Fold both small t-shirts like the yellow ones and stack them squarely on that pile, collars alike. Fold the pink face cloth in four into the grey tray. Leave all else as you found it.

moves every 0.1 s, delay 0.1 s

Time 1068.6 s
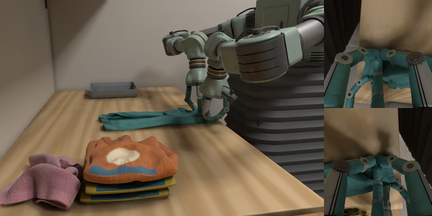C513 R533565513505597475581482445008t500487645i510505644m490506644e515509596 L539565489495597526442518421007t500512643i510494644m491495643e550508404

R500501500t500498501m498501501 Lt500504502i502499501m497498502
Ri502501501 Li502499501
Ri502501501
R501500500t500497502m499501501
Rt500496502i503502501m498501501 Lt500505503i502499501m498499501
Rt500494502i505503501m496502501 L501501500t500506503i504498501m497498501
Rt500493502i506503501m495503500 Lt500507503i505498501m496498501
Rt500493502i505503501m496502500 Lt500508503
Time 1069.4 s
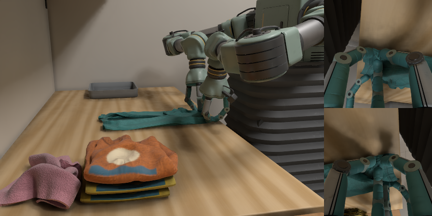C513 R533565513505597475581482445013t500487645i513507645m486508646e515510596 L539565489495597526442518421014t500513644i513492646m486492646e549508404

Rt500492502i504502501 Lt500509503i504499501
Rt500495502i502501501 Lt500506503i502500501m501501500
R501501500t500504499i492495496m509495496 Lt500500501i495503498m507504497
Rt500513495i481489490m519489490 L501501500t500494498i487508494m514508493
R501501500t500520489i473484481m528484481 Lt500488495i481511489m520511488
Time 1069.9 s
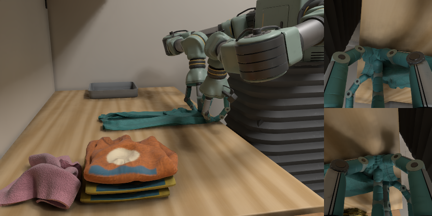C513 R533565513505597475581482445014t500486644i513508645m487508644e515509596 L539565489495597526442518421013t500513644i514492645m487493645e549508404

Ri479488486m521488486 L501501501t500492496i487508492m513507492
Rt500510496i488493493m512493493 Lt500496499i495504497m505504497
Rt500505498i493496497m506496497 Lt500499500i498502499m501502499
R501500500t500502500i497498499m503499499 L501501501t500500501i500501501m499501501
Rt500501500i499499500m501500500 Lt500501501i502500501m498500501
R501501500t500500501i501500501m499501501 Lt500502502i502500501m497499502
Rt500499502i502501502m498501502 Li502500501
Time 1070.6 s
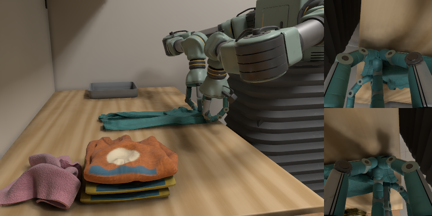C513 R533565513505597475581482445001t500490644i507504643m493504643e515510595 L539565489495597526442518421006t500511644i510493644m492495644e549508404

Rt500498502i503501502m497501502 Lt500503502i502500501m497499502
Lt500502501i500501500m500501500
R501501500t500496501i503501501m497501501 Lt500498500i495504498m504503498
Rt500496502i503502502m496502502 Lt500495498i491506495m509506495
Rt500501500i496497498m504498498 Lt500488494i482511488m517510488
Rt500508496i487492492m514492492 Lt500481488i475516480m525515480
R501500500t500515492i479488485m522487485 Lt500481489i478515481m522515481
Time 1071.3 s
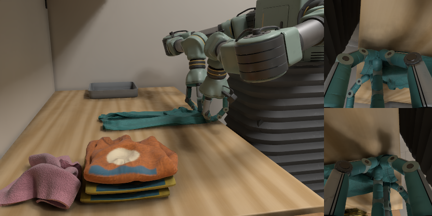C513 R533565513505597475581482445006t500490644i509506645m489506645e515510595 L539565489495597526442518421003t500510644i507494644m493495644e549508404

R501500500t500517490i477487482m522487483 Lt500481489i477515481m522515481
Rt500519488i477486480m523486481 Lt500480488i477516480m523515480
Rt500519488i479486481 Lm523516480
R501500500i478485481m523488481
hold
R501501500
L502502501
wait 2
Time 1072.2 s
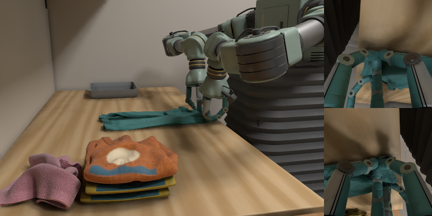C513 R533565513505597475581482445000t500493643i504504643m494502642e515510595 L539565489495597526442518421001t500509644i507494643m495494643e549508404

R501500500 L502501500
hold
hold
L502502501
R502501500
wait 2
R501495500 L501496501
R500489501 L501490501
R499484501 L500485501
R498481501t500519487 L499481500
R497479501 L498479500i477516480
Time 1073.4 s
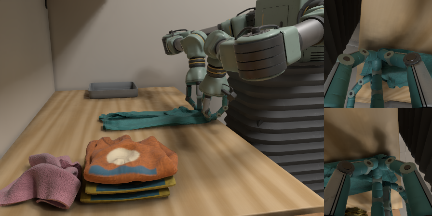C513 R533563513505597475581482445000t500493643i504504643m494502643e515508596 L539563489495597526442518421001t500509644i507494643m495494643e549507405

R496478501 L496478500
R494477501 L494477500
R493477500 L493477500500500499500
R491475499 L491475499
R488474499500500499500 L489475498
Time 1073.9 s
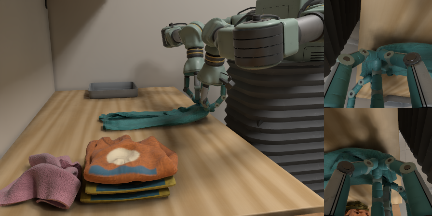C513 R531554513505597475581482445000t500493643i504504643m494502643e513500596 L537554489496597526442518421001t500509644i506494643m495494643e547501405

R485473498 L485473497500500499500
R482473498500500498500 L482473496500500498500
R479473496 L479473495
R476475496 L477475494
R475478496500500499500 L476479494500500499500
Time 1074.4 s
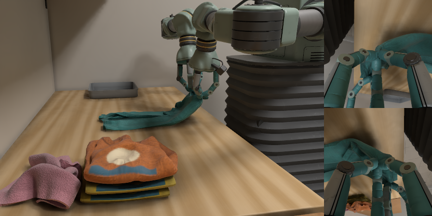C513 R524544512507597475581480445000t500493643i504504643m494502643e513491596 L530544488498597525442520421001t500509644i507494643m495494643e546494405

R475481496500500498500 L475482494500500499500
R475484495 L475485495500500498500
R476486495500500498500 L475486495501501498500
R476488495 L476488495
R477490496501500499500 L477490495501500499500
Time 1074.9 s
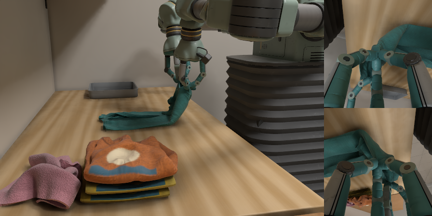C513 R513536510509596475581478445000t500493643i504504643m494502643e512486595 L519536485500597526443521421001t500509644i507494643m495494643e545488406

R478491496501500499500e497502489 L478492495500500499500
R479492496501500499500e497502490 L479493496500500498500e496495506
R480494496500500498500e497503490 L480494496e494493509
R481495496 L482495497
R482496497 L482495496500500499500
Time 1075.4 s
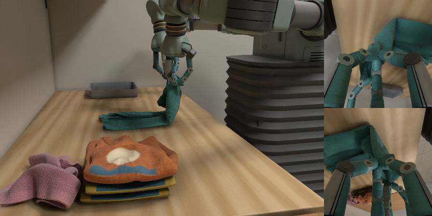C513 R504533509511596476580477445000t500493643i504504643m494502643e511486591 L510533484503596527443523422001t500509644i507494643m495494643e544485408

R484496497500499500500 L484497497
R490498498 L490498498
L495498499
R499499500500500500500
hold
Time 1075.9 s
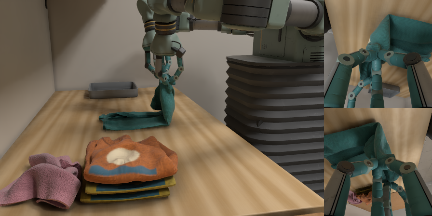C513 R497532508513596476580476446000t500493643i504504643m494502643e510485589 L503532482504596527443524422001t500509644i507494643m495494643e542484410

hold
hold
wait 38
R495494499500500499500 L496497499500500499500
R489490498 L490496498
R482487497500500498500 L483495496501500498500
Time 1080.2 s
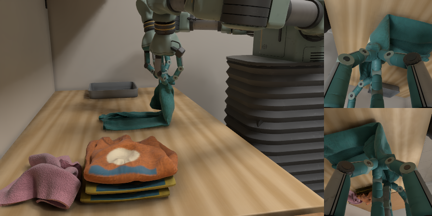C513 R496532508513596476580475446000t500493643i504504643m494502643e510485588 L502532482505596527443524422001t500509644i507494643m495494643e542483410

R479488497501500498500 L479496495501500498500
R475492496501500498500 L477498494501500498500
R473496495501500498500 L475500494
R473502495500500498500t500497503i504502504m498504504 L475504494500500499500
R481503497t500498503i502501504m499503504 L482504497
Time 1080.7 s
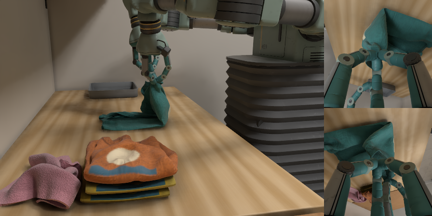C513 R486528506517596477579473445000t500493644i504503643m494501643e509483582 L493532480507596528444527422001t500509644i507494643m495494643e540482415

Rt500500502i501500503m500502503
Rt500504501i498498501m503499501 L499500500
Rt500505500i497497500m504498500
Rt500506497i493495496m508496496
Rt500505497i493496496m507497496
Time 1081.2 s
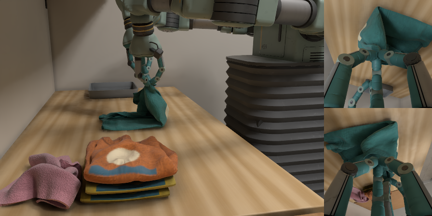C513 R482529506517596477579472445000t500492648i506504648m493504648e509483579 L489533479508596527444527422001t500509644i507494643m495494643e538482417

Rm507496496 L501499501
Rt500505498i494496497m506497497
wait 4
R499499500499500500500t500504498i495497497m506497497 L501499500501500501500
R497500500498499500500t500501498i498499498m502499498 L501499500503500501500
R496501500497499501500t500496499i504502499m497502499 L501499499504500502500
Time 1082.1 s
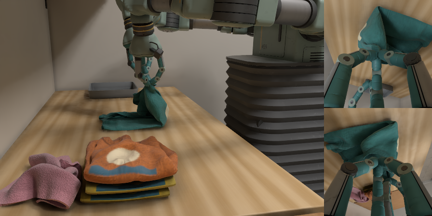C513 R482529506517596476579472445000t500493647i506504647m493503647e509484579 L489533480508596528444527422001t500509644i507494643m495494643e538482417

R495501500497499501500t500497499i503501499m498502499 L501498500504500502500
R495502499497500501500t500494500i506503500m494504500 L502498500504500502500
R495502499497500501500m496503500 L502498500504500502500
R496504498497500501500t500494500i506504500m494504500 L502499499504499502500
R497505498497499501500i504502500m497502500 L501499500504499502500
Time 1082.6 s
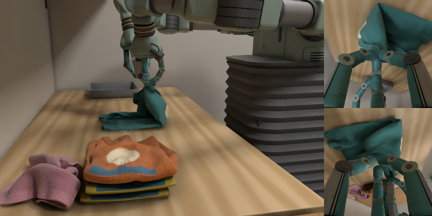C513 R480531505517595473580471447010t500486646i511506647m489507646e509486579 L489533480505594533443530423001t500509644i507494643m495494643e540484414

R497506498496499502500t500495500i505503500m495503500 L501499500504499502500
R497505498496499502500t500496500i504502500 L501499500505500502500
R497506498496500501500t500494500i505503500m495503500 L502499500505500502500
R497507497497499501500 L502499500505500502500
R498508496497500501500t500495500i505503500m495502500
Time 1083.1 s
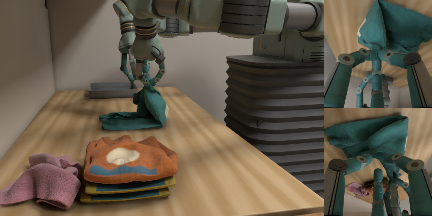C513 R478533504515594468581470450024t500479646i517510646m483510646e509490580 L489533480503592539443533425001t500509644i507494643m495494643e541487411

R498509495496499501500t500496500i504502500m496502500 L501499500503500501500
R498512495t500496500i504502500m496502500
R498513495496499501500t500496500i504502500m496503500 L501499500502500501500
R499514494 L501499500502500501500
R500513494497500501500
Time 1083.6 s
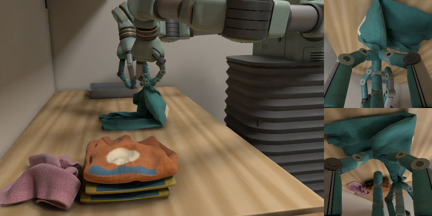C513 R476538502515592464582468452038t500473646i523513646m477513646e509495580 L489533480501590543442536427001t500509644i507494643m495494643e543489410

R501512494498500501500
R502512495
R502512495
R503511495
R503511495
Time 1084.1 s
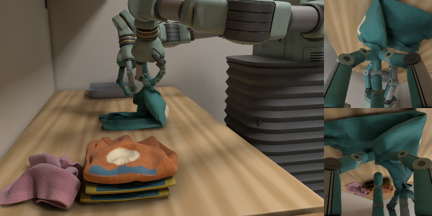C513 R476544499514591461582468453042t500471646i525514646m475515646e509499579 L489533479501590544442536427001t500509644i507494643m495494643e543490409

R503510496
R503511497
R503510497
R503507498
hold
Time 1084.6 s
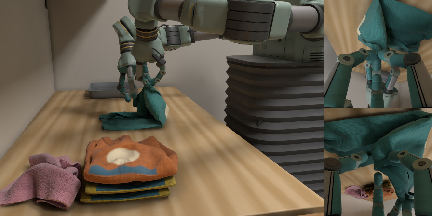C513 R477549497514591461582468453042t500471646i525514646m475515646e510503577 L489533479501590544442536427001t500509644i507494643m495494643e543490409

hold
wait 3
R502500501i499500500m500499500
R504501501t500505499i493496498m507496498
R505501501t500503500i498499500m502499500
R505501501t500507498i491495497m508495497
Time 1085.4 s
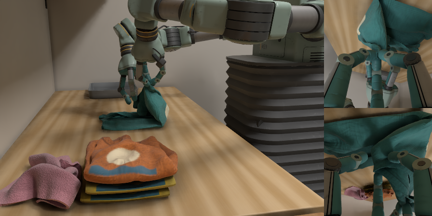C513 R477550497514591461582468453039t500472646i524514646m476514646e510504577 L489533479501590544442536427001t500509644i507494644m495494643e543490409

Rt500515494i481489491m518489491
Rt500503499i496497499m504497499
Rt500494503i507504504m493504504
Ri513507506m488507506
hold
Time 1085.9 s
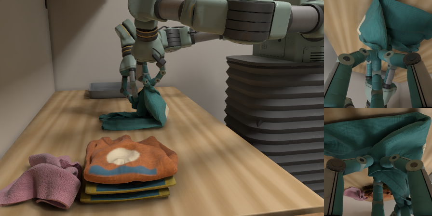C513 R478551497514591461582468453020t500480644i514508644m485508643e510504578 L489533479501590544442536427001t500509644i507494644m495494643e543490409

hold
Rt500502500i499500500m501500500
Rt500505498i494497498m505497498
Rt500502500i499500500m501500500
Rt500505499i494496498m506497498
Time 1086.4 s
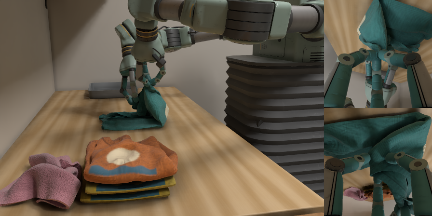C513 R478551497514591461582468453029t500477646i519511646m480511646e510504578 L489533479501590544442536427001t500509644i507494644m495494643e543490409

Rt500499501i501500501m499501501
Rt500502500i498499500m502499500
Rt500510496i488493494m512493495
Rt500501500i499500500m500500501
Rt500508497i489494495m510494495
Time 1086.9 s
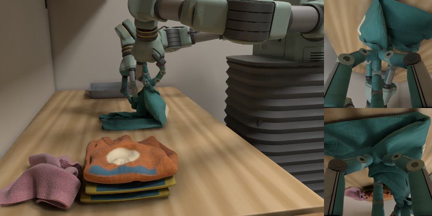C513 R478551497514591461582468453015t500484644i513507644m487508644e510504578 L489533479501590544442536427001t500509644i507494644m495494643e543490409

Rt500515493i482490489m518490489
Rt500523487i473485480m527484480
Rt500517490i479488484m521488484
Rt500515492i480491486m520489486
Rt500516491i479491485m522488484
Rm522487484
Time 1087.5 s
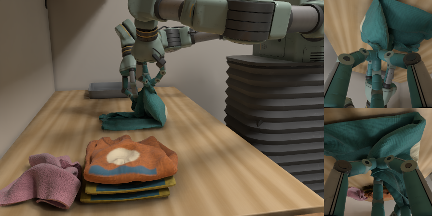C513 R478551497514591461582468453000t500491643i506500641m492505642e510504578 L489533479501590544442536427001t500509644i507494644m495494643e543490409

Rt500516490i478491484m523486483
Rt500517489
hold
Rm524486482
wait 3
Rt500518489
hold
Ri477491483
hold
Rm524486481
hold
hold
R502495502
R502491503501500500500 L500499500499500499500
R502486505502500500500 L499499500498500499500
R503483506503500499500 L499499500498500499500
R503481507503500499500 L498500500497500499500
R503479507504500499500 L498500500497500499500
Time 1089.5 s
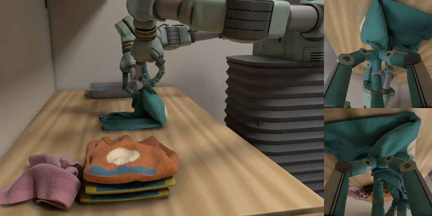C513 R479548498514592463582468453000t500491643i506500642m492505643e510502579 L489533479501590543442536426001t500509644i507494644m495494643e542489410

R503477507504500500500 L498500500496500499500
R503477507504500499500 L498500500496500499500
R503478507504500499500 L498500500497500499500
R503481507503500499500 L498500500497500499500
R502483505503500500500
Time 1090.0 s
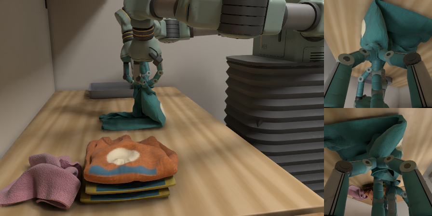C513 R480539501515594468582470451000t500491643i506500642m492505643e509494579 L487534479503592538443533425001t500509644i507494644m495494643e541487413

R502486505 L500500500498500499500
R502490503502500500500
hold
hold
hold
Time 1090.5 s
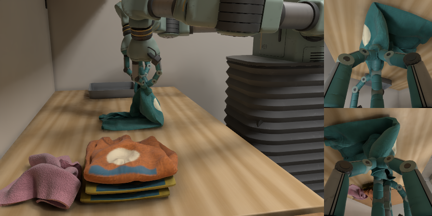C513 R480534503515595471582471450000t500491643i506500642m492505643e509489579 L487534479504593536443532424001t500509644i507494644m495494643e540486414

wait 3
R497500500 L497501500499501500500
R493503500500500499500 L493504499499501499500
R489505500 L490506498
R487507500501500499500 L489508497499500499500
R486508500501500499500 L488510496498500499500
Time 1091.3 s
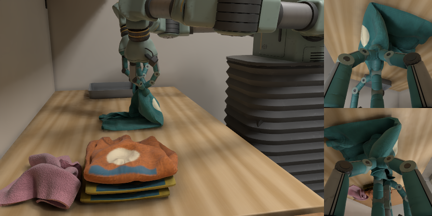C513 R478535503516594471581471450000t500491643i506500642m492505643e509490577 L485535479505593535443532424001t500509644i507494644m495494643e539486416

R485510500501500499500 L487511497498501498500
R485513500501500499500 L486513496498501498500
R484514500502500499500 L486515497498501498500
R485516500502500499500 L486517496498500498500
R486516500502501499500t500518488 L487517497498500498500
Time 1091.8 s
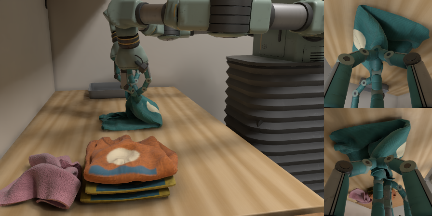C513 R471540503518594473581470449000t500491643i506500642m492505643e508492571 L479541477508594533443531424001t500509644i507494644m495494643e535487422

R488517499501501499500 L488517496
R489517499501501499500 L490516497498500499500
R491516500501500499500 L491515498499500499500
R492515500501500499500 L493514498499501499500
R494513500501500499500 L495513498499501499500
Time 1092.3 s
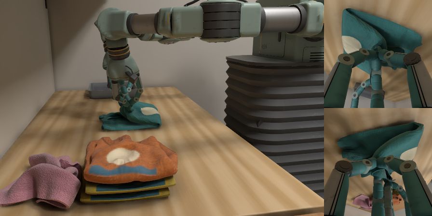C513 R465548503520595475580469448000t500491643i506500642m492505643e508496562 L473548476510595531444531423001t500509644i507494644m495494643e532490430

R496511500 L496511499
R498507501 L498506499499500500500
L500502500
hold
hold
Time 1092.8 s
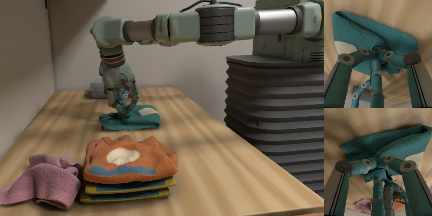C513 R463553503522595476579468448000t500491643i506500642m492505643e509497557 L471553475512595530444531423001t500509644i507494644m495494643e531492434

hold
L502499500
R503498501
R504498502
L503499500500500499500
R503498502
hold
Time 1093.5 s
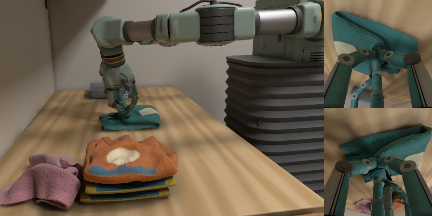C513 R463553503521595476579469448000t500491643i506500642m492505643e509497558 L471553475512595530444531423001t500509644i507494644m495494643e531492434

hold
hold
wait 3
R500499500 L499500500500500501500
R497501500500501501500 L497501499500500502500
R495502500500501503500 L494503498499499503500
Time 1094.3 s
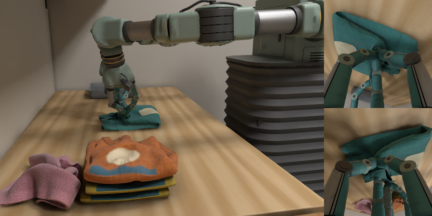C513 R463553503521595476579469448000t500491643i506500642m492505643e509497558 L470553475512595530444531423001t500509644i507494644m495494643e531492435

R494503500500501504500 L493503498499499503500
R494504500499501505500 L493504498499499504500
R493505500499501505500 L493504498499499504500
R494505500499501505500 L493505498499499504500
R494505499500500505500 L494505498498499504500
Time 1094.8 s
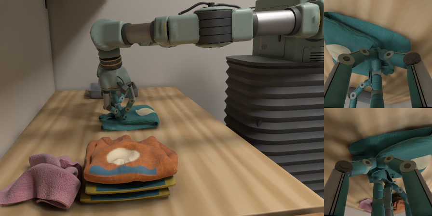C513 R459555502516595475580473447000t500491643i506500642m492505643e509498557 L466555474507595529443528422001t500509644i507494644m495494643e530493436

R496504499500500505500 L495505499498500504500
R497504500501500504500 L496505499498500504500
R499504500500501504500 L498504499499500504500
R499503500500501503500 L499503500499499503500
hold
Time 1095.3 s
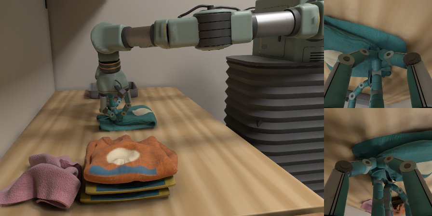C513 R457558502510596475581478446000t500491643i506500642m492505643e509499557 L463558473502596527442523422001t500509644i507494644m495494643e530495437

R501500501500500501500 L501500500499500501500
R502499501
hold
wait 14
R502498501500500501500 L502498500500500501500
Lt500481488i478515481m521515481
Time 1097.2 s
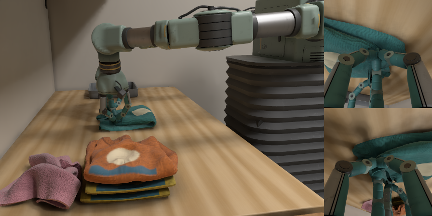C513 R456558502508596475582479446000t500491643i506500642m492505643e509500557 L463559473501597526442522421001t500509644i507494644m495494643e530495437

Rt500516490i479492485m522487484 Lt500482489i478514482m520515482
Rt500512493i484494490m517490489 Lt500487493i484511488m515512489
R502498501500500501500t500510495i486495492m515491491 Lt500499499i497503498m501504498
Rt500506497i491498495m511494494 L502499500500500501500t500507502i507498502m491498503
Rt500497500i502505501m499500500 Lt500510503i510496503m488496504
R502498501t500490503i510509504m492504503 Lt500510503i512495504m486494504
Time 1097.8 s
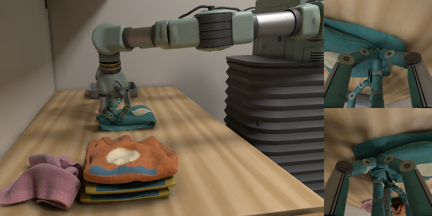C513 R456558502507597475582480446001t500491644i506500642m492505643e509500559 L463559473500597526442521421004t500512645i508494644m493495644e531495436

R502498501500500501500t500490503i511510505m491505504 L502498501t500506501i508496502m491496502
Rt500490503i512509504m489506503 L502498501500500501500t500504500
R501498500499500502500i506505501m494503501 Li503499500m498499500
R500498500499500502500t500496500i503502500m497502500 L500497500500499502500
R497497500499500503500i502501500m498501500 L497497499499499503500t500502500i502499500m499499500
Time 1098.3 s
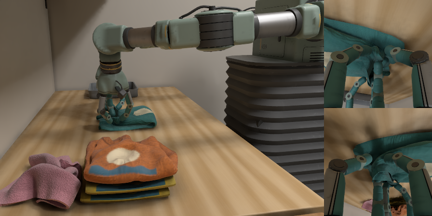C513 R456558502506597475582481446027t500479647i519511647m481511647e509500560 L463558473499596526442521421028t500522647i519489647m480489647e531495435

R494497499499501503500m499501500 L494497498499499504500t500501500
R491497499499501504500t500498500i502501500m499501500 L491497498499500504500t500502500
R490497498499501504500 L489498498499500504500t500501500
R489497498499500505500t500499500 L487498498499499504500
R488498497499500506500 L487498498499499506500
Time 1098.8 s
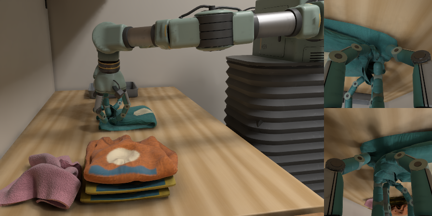C513 R452558501501597474582484445032t500476647i521512647m479512647e509500559 L459558472494597525442517421032t500524647i521488647m480488647e531495436

R486499498499501507500 L486498497499499508500
R486500498499501508500 L486499497498499509500
R486500498499501508500 L486500496498499509500
R488500498498501508500 L487500497498499509500
R491499499498501508500 L490500497499499509500
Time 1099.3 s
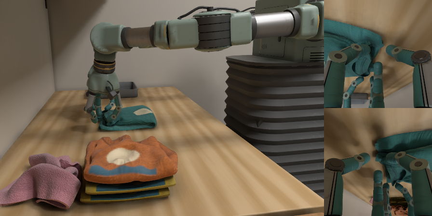C513 R446558500492596473583491445033t500476647i521512647m479512647e510500556 L452558471484596523442510419032t500524647i521488647m479488647e530495438

R496497501498501507500 L495497496499499507500
R500493503499501505500e498497510 L500493495499499506500
R502487506499501504500 L503486494499499504500
R504481507 L505481495
R505479510500501502500 L506479494500500502500
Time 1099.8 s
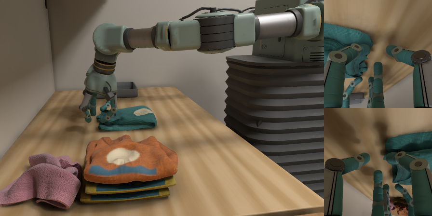C513 R443557500483594471583498444033t500476647i521512647m479512647e509500561 L449557469474594522442503419032t500524647i521488647m479488647e531496434

R506478510500500501500 L507479494
R507480511 L509480494500500500500
R510482511500499498500 L511481494500500498500
R514483512500500497500 L516484495500500497500
R517484514501500497500 L519484495501500497500
